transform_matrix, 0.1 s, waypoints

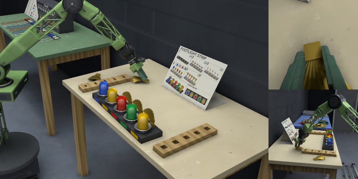R 1059 21 23, 57 -22 -79, -34 -94 1, 29. Base. Camera 989 -2031 959, 0 90 -44, 100 1 0
matrix: 0.745 -0.342 0.573 1.059 -0.262 -0.940 -0.221 0.021 0.614 0.014 -0.790 0.023; gripper: 0.029
base: 0.000 0.000 0.000

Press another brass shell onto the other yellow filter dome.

matrix: 0.791 -0.329 0.516 1.039 -0.149 -0.921 -0.360 -0.018 0.593 0.208 -0.778 0.046; gripper: 0.000
